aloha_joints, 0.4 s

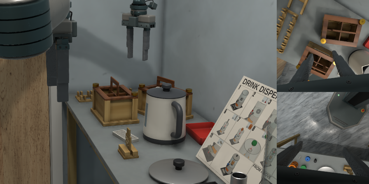R joints 83 43 -75 139 -86 100 -104, 406 -176 309, 0 0 -100, -35 94 0, 128. L joints 74 69 -73 84 84 -91 -109, 589 577 242, 0 0 -100, 83 -56 0, 60. Torso joints 776. Base. Camera 595 -1208 597, 0 96 -27, 100 1 3
[1.288, 1.200, -1.270, 1.470, 1.459, -1.590, -1.911, 0.47, 1.444, 0.753, -1.315, 2.433, -1.506, 1.750, -1.822, 1.00, 0.776, 0.000, 0.000, 0.000]

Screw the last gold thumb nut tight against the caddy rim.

[1.257, 1.289, -1.254, 1.766, 1.490, -1.601, -1.702, 0.47, 1.443, 0.753, -1.315, 2.432, -1.507, 1.749, -1.823, 1.00, 0.776, 0.000, 0.000, 0.000]
